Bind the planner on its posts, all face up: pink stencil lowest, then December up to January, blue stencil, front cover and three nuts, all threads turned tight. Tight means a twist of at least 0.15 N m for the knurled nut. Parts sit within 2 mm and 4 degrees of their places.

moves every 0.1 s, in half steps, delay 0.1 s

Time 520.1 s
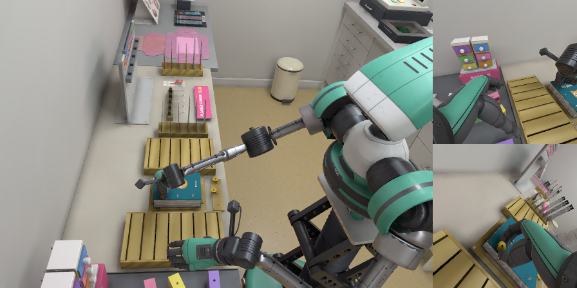C541 R475740454501600500463500593018t513530624i523565625m506561625r490542556l478542551e556691478 L505707383491583555599500515096t515512623i521394624m504394625r487393622l472396602e605711342

R496498500500452500500t501499500i500503500m500502500
R498498499500414500500t501497500i500505500m500505500r500500501
R501500503500396500500t502494500i500506501m500509500r500500502l500500503
R503500503500392500500t502494499i500503500r500499506l500499504e528512611
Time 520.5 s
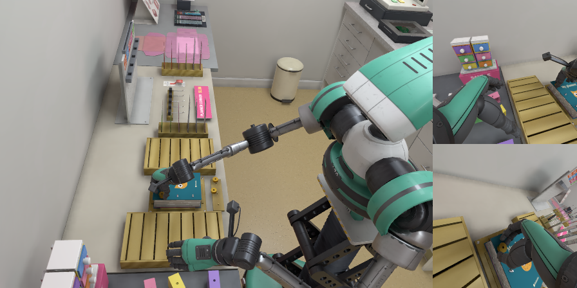C541 R475740454500600500421500561027t514526625i523570625m506566625r490542557l478542552e561698494 L505707383492583555599500515096t515512623i521394624m504394625r487393622l472396602e605711342

R501500503500390500500t501497500i501500500m500504500r500499504l501498506
R502500501499390497500i500499500
R499498502499392497500r500500502l500500502
R499498504498394499500t500502500i500499500m500499500r500499505l500499503
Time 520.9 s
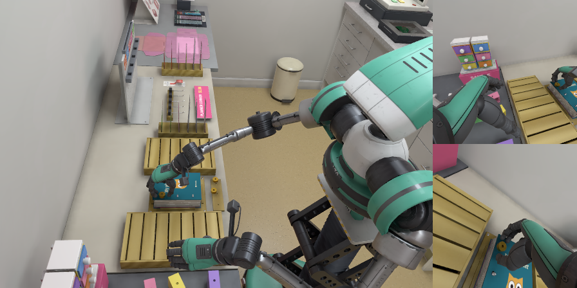C541 R475740454501600501401501484033t515523625i524570626m506570625r490541562l479540557e565696512 L505707383491583555599500515096t515512623i521394624m504394625r487393622l472396602e605711342

R499498504498398499500t500504500i500498500l500499502e492466533
R497498503498402499500t500501500i500499500
R495498502496406499500t500505500i500494500m500495500
R496498500496406499500t500505500
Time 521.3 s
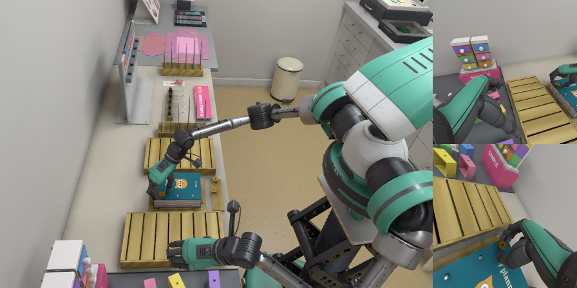C541 R475740455500600501438501421028t515526624i524568626m506569625r490540566l478539559e562690514 L505707383491583555599500515096t515512623i521394624m504394625r487393622l472396602e605711342

R496498499497416501500i500494500m500495500
Rt500505500i500499499m500495500
R500498500500504500500t500504500m500495500
R503500503500550500500t500499500m500495500
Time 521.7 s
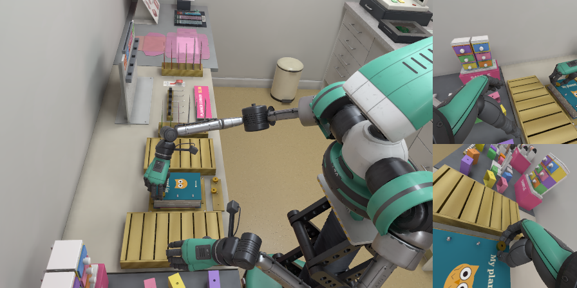C541 R474740455500600500467500406019t515530625i524566625m506562625r490540566l478539559e557687508 L505707383492583555599500515096t515512623i521394624m504394625r487393622l472396602e605711342

R503502503502582501500m500498500
R504500501500592500500t501508498i499496500m500498499r500501499
R503500499499592502500t501515496i499493499m500494497r500500497l501501498
R503500497499592502500t502519494i499491498m500492496
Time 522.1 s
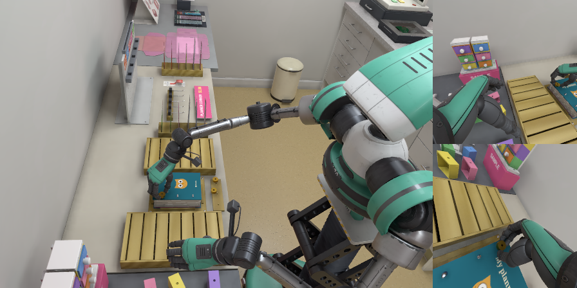C541 R475740455501600500422501437017t515532624i524566626m506561626r490540566l478539559e563690516 L505707383492583555599500515096t515512623i521394624m504394625r487393622l472396602e605711342

R501500496499592502500r500500497l501501497
R500500496502594501500i499491498m500492497r500500497
R498498495502596501500r500500497l500500498e485514445
R498498495502596501500m499493497r500500497l500500498
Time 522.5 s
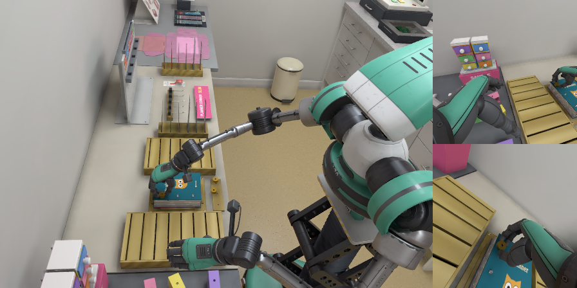C541 R475740455501600500401501511014t514532624i524564625m507560625r490540561l479540556e563695510 L505707383491583555599500515096t515512623i521394624m504394625r487393622l472396602e605711342

R498498495502594501500r500500497l500500498
R498498495502594501500
R495498496502596501500t504514496i499495498m500496498l500500499
R495498496502596501500t502505499i500499500m500499500r500500501
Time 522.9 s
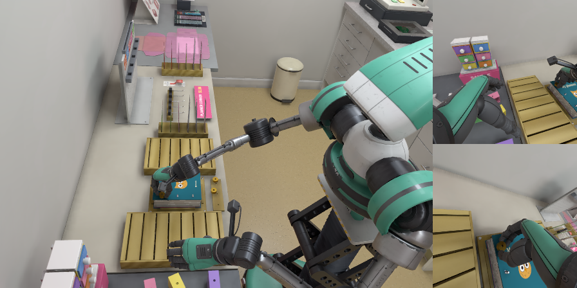C541 R475740454501600499432501573015t512531624i524563625m506559625r490540559l479540554e558695491 L505707383491583555599500515096t515512623i521394624m504394625r487393622l472396602e605711342

R495498496502588501500t501500500i500501500m500501500l500500501
Rt502499500i500502500m500501500
R498498499502498501500t502499500i500503500m500501500
R499496502500450500500t501499499i500504500m500501499e509520561
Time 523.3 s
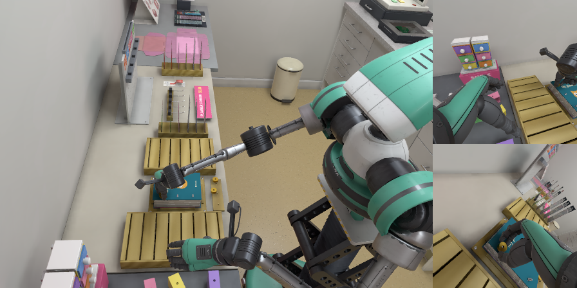C541 R475740454500600500462500592020t513529625i524564625m506562626r490540560l478540555e556691479 L505707383492583555599500515096t515512623i521394624m504394625r487393622l472396602e605711342

R501498503501412498500t501496499i500506500m501506499r500500501l500500501
R502498501501396498500t502494499m501509499r500500502l501499502
R504500501501394498500t502495500m501507500l501499504
R501500503501392498500t501498500r500500502e524498599
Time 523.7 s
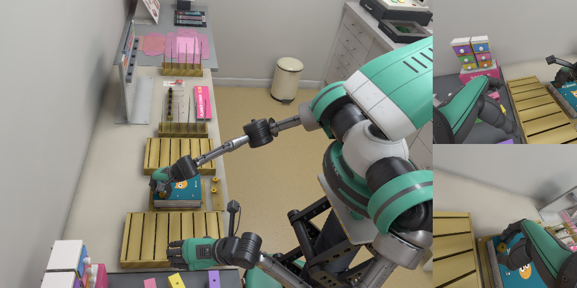C541 R475740454500600501411500545032t514523624i524570625m506570625r491540562l479539557e561696501 L505707383492583555599500515096t515512623i521394624m504394625r487393622l472396602e605711342

R501500503498392499500t501500501m500500501r500500502l500500502
R501500503498394499500r500500502l500500501
R499498502498394499500r500500502l500500501
R497498503498398499500e494466532
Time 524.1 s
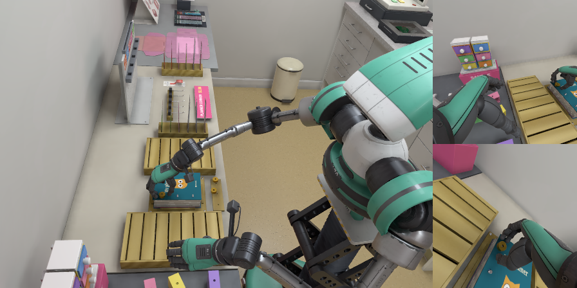C541 R475740454501600501403501477033t515523625i524570625m507571626r491540564l479539559e564694514 L505707383491583555599500515096t515512623i521394624m504394625r487393622l472396602e605711342

R497496503498404499500t500502500i500499500m500498500r499500502
R495496502498408499500t500504499i499499500m500498499
R496496500498408499500t500501500m500499500
R496498500497416501500i500499500
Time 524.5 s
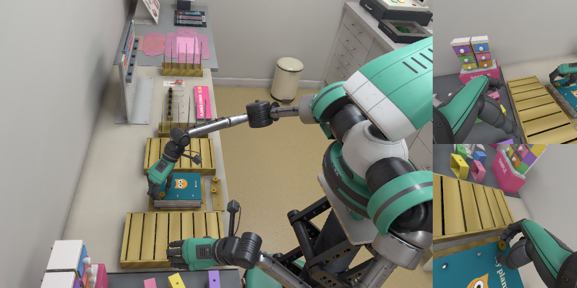C541 R474740455500600502450502414028t515526624i523570625m507569625r490540566l479539559e559687513 L505707383491583555599500515096t515512623i521394624m504394625r487393622l472396602e605711342

R496498499497430501500t500499500
R498500499498440499500
R498498499500446500500
R498498499500458500500
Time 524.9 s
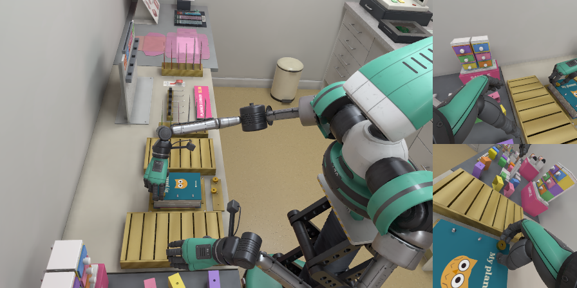C541 R474740455500600500495500400029t515525624i524569625m507569626r490540566l479539559e552681498 L505707383491583555599500515096t515512623i521394624m504394625r487393622l472396602e605711342

R500498500500480500500
hold
R500502504502500501500
hold
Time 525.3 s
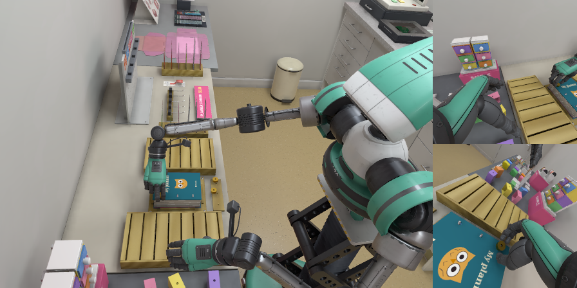C541 R474740455500600500504500400029t515525624i524569625m507569626r490540566l479539559e550678493 L505707383491583555599500515096t515512623i521394624m504394625r487393622l472396602e605711342

hold
R502498501500498500500
R504498501500494500500
R504500501500498500500t500504500i500496500m500494500
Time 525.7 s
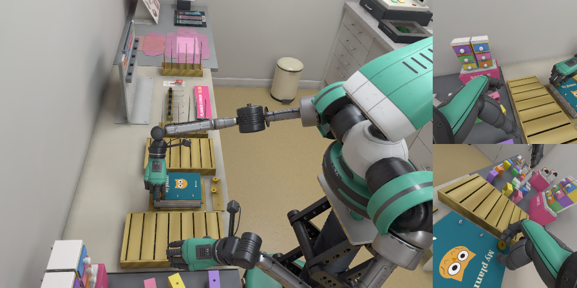C541 R474740455500600500506500400029t515525624i524569625m507569626r490540566l479539559e550678492 L505707383492583555599500515096t515512623i521394624m504394625r487393622l472396602e605711342

R502500501500508500500
R501500503500520500500t500504500i500495500m500494500
R502500501500530500500t500504500i499500500m500499499
R503502503500548500500t500504500m500500499
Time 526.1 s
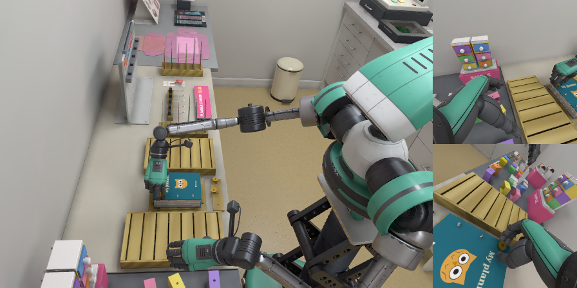C541 R475740455500600500493500400021t515529624i524566626m507564626r490540566l479539559e553682500 L505707383492583555599500515096t515512623i521394624m504394625r487393622l472396602e605711342

R503502503500572500500i500501500e542532587
R506500502500588500500t500504500
R506502500500594500500e548536555
R504502500499598502500t500504500m500499500e547558518
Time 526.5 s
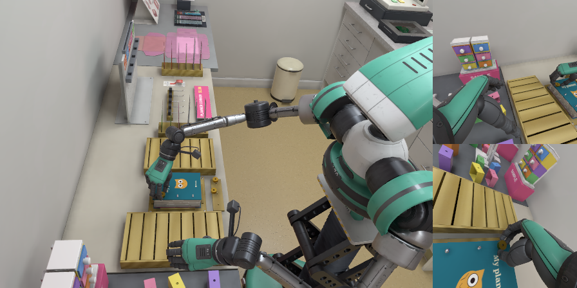C541 R475740455500600501445501417019t515533624i524568626m507566626r490540566l479539559e559687513 L505707383492583555599500515096t515512623i521394624m504394625r487393622l472396602e605711342

R503500499499602502500t500501499i499497499m500498499e536554495
R501500498499604502500t501514495i498491498m499492497r500501498l500500499
R501500498501602503500t503526489i498485495m499486494r500500497l501500497
R501500498502602501500t504532485i498482494m499484493
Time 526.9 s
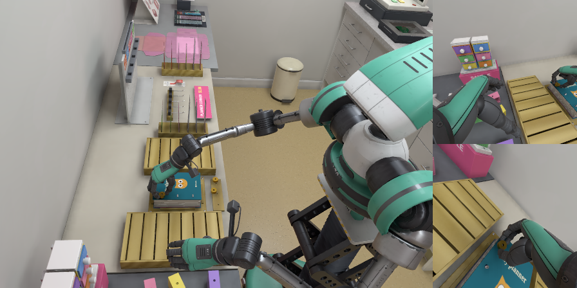C541 R476740455500600500403500477016t515534624i524566625m506565625r490540565l479539559e567697514 L505707383492583555599500515096t515512623i521394624m504394625r487393622l472396602e605711342

R500498500502604501500r500500497
R498498499502604501500r500500497l501500497
R498498499502604501500m500488495
R498496499502604501500t502521492i497489497m500492497l500500499
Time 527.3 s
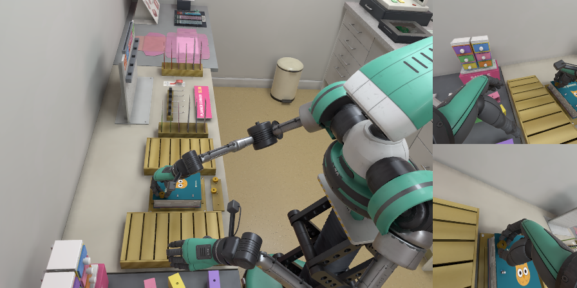C541 R476740454501600499419501559013t515535624i525565625m506562624r490540561l479539555e563701494 L505707383491583555599500515096t515512623i521394624m504394625r487393622l472396602e605711342

R497496501502604501500t501505498i499498499m500498499r500500501l500500501
R497496501502588501500t500499500i500501500m500501500
R500498500i500502500m500502500l500500502
R500496500502490501500t501500500i500503500m500502500r500500501e499502515
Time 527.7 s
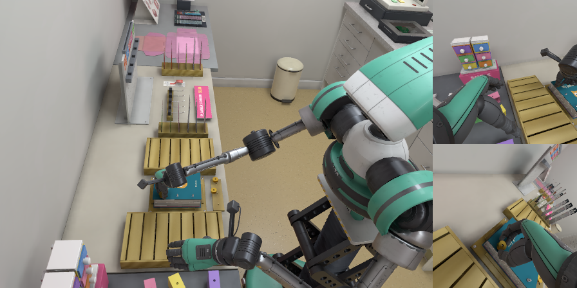C541 R476740454500600500465500594018t514532624i525567625m506564625r490539562l479539556e558693476 L505707383492583555599500515096t515512623i521394624m504394625r487393622l472396602e605711342

R501496503500440500500t501499500i500503500m500502500
R501498503501408498500t501493500i500505500m500506500r500500501
R501500503501396498500t500492499i499503500r500500502l501500502
R502502501501392498500t500492499i499500500m500503500e529516605
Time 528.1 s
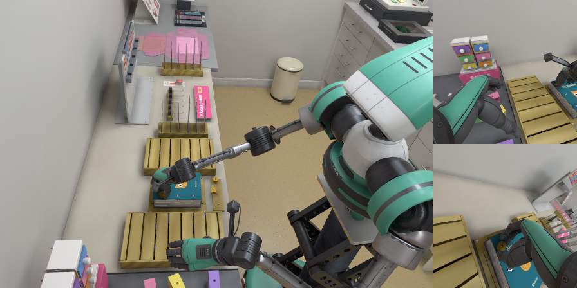C541 R475740455501600500419500559029t515527624i525571625m506569625r490539563l479539557e563700493 L505707383492583555599500515096t515512623i521394624m504394625r487393622l472396602e605711342

R502500501500392500500t500496500r500500502l500500502
R502500501498394499500t500499501m500500501r500501501
R501498503498394499500r500501501l500500501
R499498502498394499500
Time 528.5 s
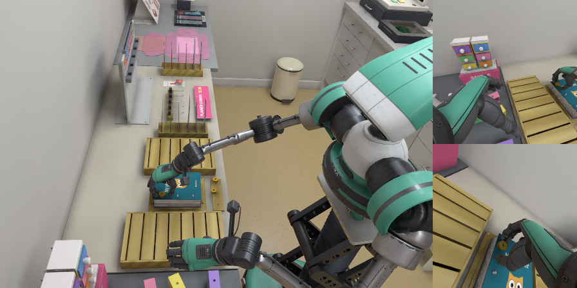C541 R476740455501600501401501484032t515523624i524570625m506570625r490540565l478539559e567699511 L505707383491583555599500515096t515512623i521394624m504394625r487393622l472396602e605711342

R497498501498398499500i499500500r500500501
R497498501498402499500t500502500i499499500m500499500e478460513
R497498501498402499500t500506499i499498500m500497499r500500499
R495496502497404501500t500502500i500499501m500499500r500501500
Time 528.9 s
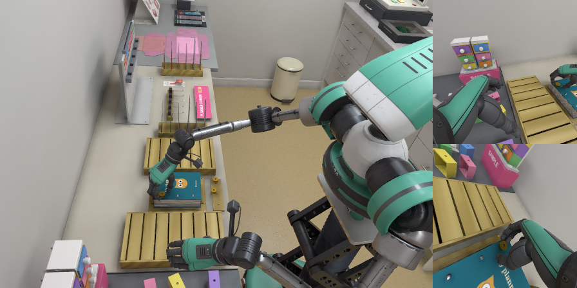C541 R475740456500600502439502421029t515525624i523569625m506569625r490540566l479539560e562692513 L505707383491583555599500515096t515512623i521394624m504394625r487393622l472396602e605711342

R496498499496414500500r500500501
R497498497498428499500t500498500r500500501
R497498497500434500500
R498498499500450500500i500500499
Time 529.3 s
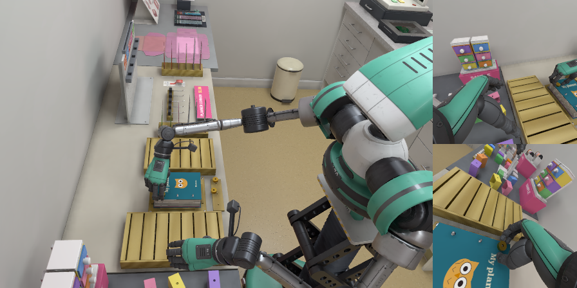C541 R474740455500600500492500400029t515525624i524569626m506569625r490540566l479539560e553684499 L505707383491583555599500515096t515512623i521394624m504394625r487393622l472396602e605711342

R500498500500476500500
hold
R501500503
hold
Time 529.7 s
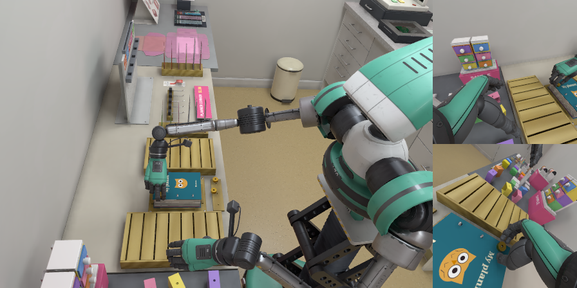C541 R475740455500600500503500400029t515525624i524569625m506569625r490540566l479539560e551680494 L505707383491583555599500515096t515512623i521394624m504394625r487393622l472396602e605711342

hold
R500500500500506500500t500504500i500496500m500495500
R499500502500512500500
R500500504500520500500t500504500i500496500m500495499
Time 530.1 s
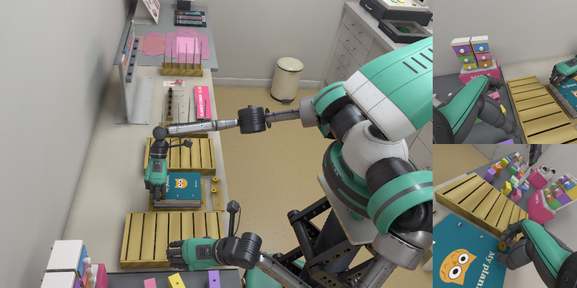C541 R474740455500600500498500400023t515528624i524566625m506565626r490540566l479539560e552682496 L505707383492583555599500515096t515512623i521394624m504394625r487393622l472396602e605711342

R501500503500530500500t500504500i500501500m500495500
R501500503500540500500m501499500e528526556
R503500503499548502500t500503500
R504500501499554502500t500504500
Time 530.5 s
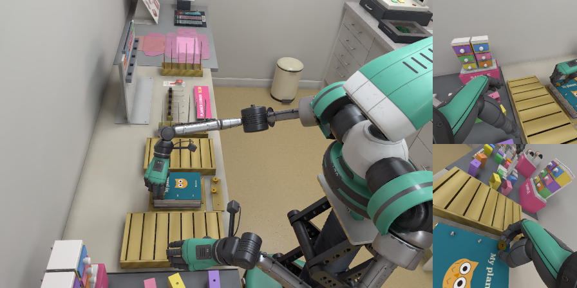C541 R475740455500600500470500405020t515531624i524567625m507564626r490540566l479539560e557688507 L505707383492583555599500515096t515512623i521394624m504394625r487393622l472396602e605711342

R504500501500556500500
R504500501500556500500t500499500
R502502501500556500500t501511497i499494499m499491497r500500498l500500499
R503502499500556500500t503523491i498487497m499485494r500500497l501500497
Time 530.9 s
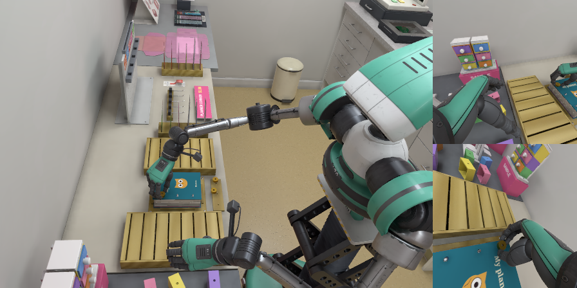C541 R475740456500600501433500425018t515533624i524567625m507565626r490540566l479539559e563691515 L505707383492583555599500515096t515512623i521394624m504394625r487393622l472396602e605711342

R503500499500556500500t504532485i498483495m499482492
R502500501498556499500r500500497l501501497
R502500501498556499500i498484494m499483492r500500497l501500497
R503500499500556500500r500500497
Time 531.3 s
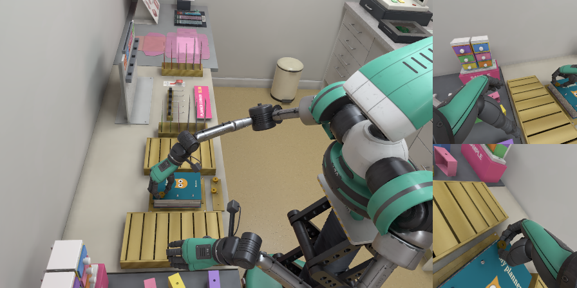C541 R475740456500600500409500459014t515535624i524566625m507563625r490540562l479540556e566693517 L505707383492583555599500515096t515512623i521394624m504394625r487393622l472396602e605711342

R501500498502556501500r500500497l500500498
R501500498500556500500
R501498498500556500500i497484495r500501497l500500498
R501500498500558500500
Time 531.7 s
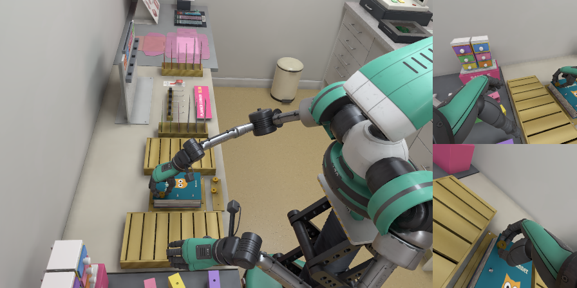C541 R476740455500600500400500500014t515535624i525565625m507563625r491540559l479540553e565697512 L505707383491583555599500515096t515512623i521394624m504394625r487393622l472396602e605711342

R501500498500558500500t503528487i497486495m499485493l500501498
R500498500500544500500t503531486i497484495m499484493r499501498
hold
Rt502524490i498487496m499487494r499501499l500501499
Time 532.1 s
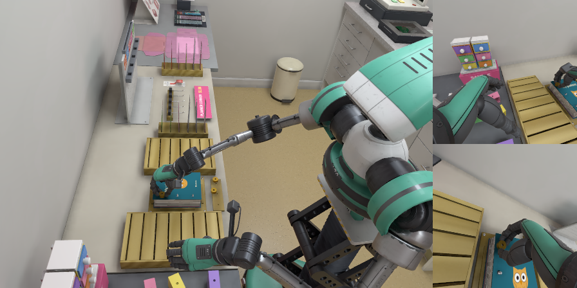C541 R476740455500600500405500530014t515535624i524565625m507563625r490541557l479540552e564698506 L505707383491583555599500515096t515512623i521394624m504394625r487393622l472396602e605711342

Ri497488496r500502499
Rt503527488i497487496m499486494
R498500499500514500500t504531485i497484495m499484493l500501500e493494491
R498500499500538500500i497484494
R500498500500554500500
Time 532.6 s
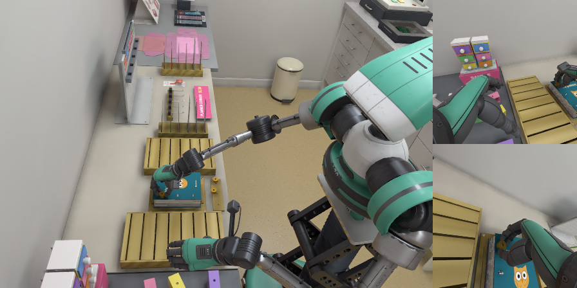C541 R476740455500600500407500538014t515535624i524565625m506561625r490543556l478542551e563698504 L505707383491583555599500515096t515512623i521394624m504394625r487393622l472396602e605711342

R498498499502560501500i497484494m500486493
R498498499502562501500t503528487i497485495m500488494
R497498501500560500500t502524490i498488496m500491495
R497498501500560500500t503527488i498486496m500489495
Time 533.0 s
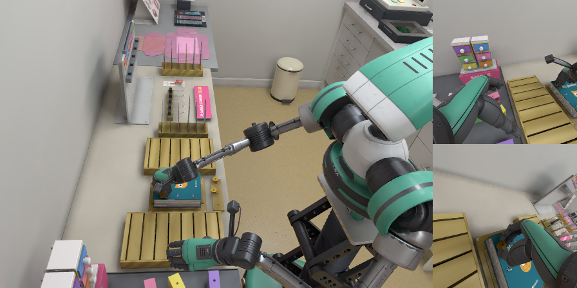C541 R476740454500600500437500578014t515534624i524565625m506561625r490543556l478542551e559696489 L505707383491583555599500515096t515512623i521394624m504394625r487393622l472396602e605711342

R499498502500560500500t503530486i497485495m500488494
R499498502500548500500t504532485i497484495m500487494
hold
hold
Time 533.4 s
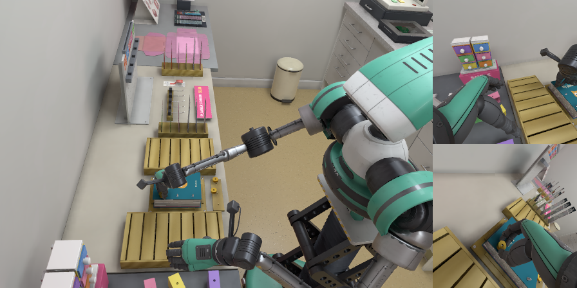C541 R476740454500600500465500594013t514535624i524565625m506561625r490543556l478542551e556692478 L505707383492583555599500515096t515512623i521394624m504394625r487393622l472396602e605711342

Ri497484494
hold
R500500500500500500500
hold
hold
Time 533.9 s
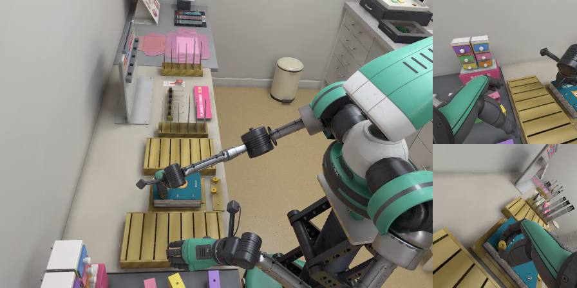C541 R476740454500600500465500594013t514535624i524565625m506561625r490543556l478542551e556692478 L505707383492583555599500515096t515512623i521394624m504394625r487393622l472396602e605711342

hold
R501498503500496500500t503520493i498490497m500492497
R500498504500490500500t501503499i500498499m500498499
R500498504500486500500t500499500i500501500m500501500
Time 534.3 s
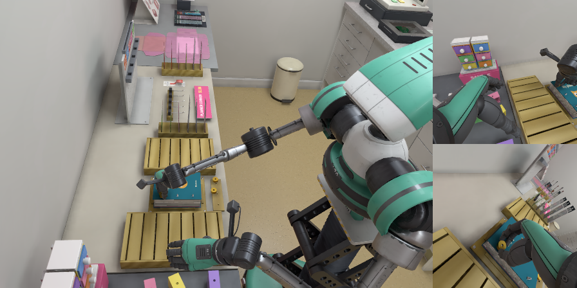C541 R476740454500600500462500592015t514533624i524565625m506561625r490543556l478542551e557693479 L505707383492583555599500515096t515512623i521394624m504394625r487393622l472396602e605711342

R501498503500480500500t499499500i500502500m500502500
R499498502500452500500t499500499i500502500m500502500
R499498502500422500500t499499499i500503500m500503500
R501500503500408500500t500493499i500506500m500507499r500498502l500499502
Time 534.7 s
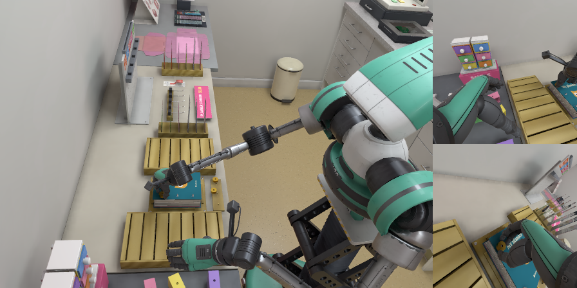C541 R476740455500600500432500574021t514530624i525568625m506564625r490543556l478542551e560697490 L505707383492583555599500515096t515512623i521394624m504394625r487393622l472396602e605711342

R501500503501404498500t501492500i499505500m500506500r500499504e525508597
R501500503501404498500t501494501i499502500r500498507l501498506
R500500500498404499500i499498501l501499503
R500498500498404499500i500498500r500500504l501498504
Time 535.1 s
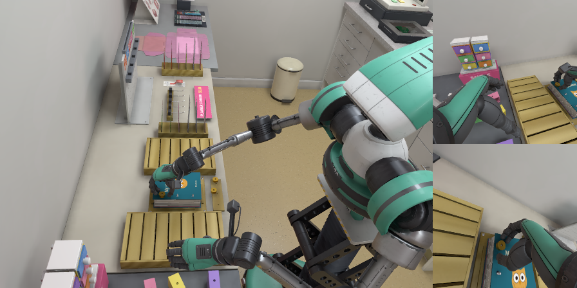C541 R476740455500600501401500511033t514523624i524572625m506570625r490541562l478540556e565698509 L505707383492583555599500515096t515512623i521394624m504394625r487393622l472396602e605711342

R499498502498404499500r500500502l501499503
R497498501496404499500r500500502
R497496501496406499500t501502500i500498500m500499500r500499503l500500502
R497496501498406499500t501506499m500497499r500499501
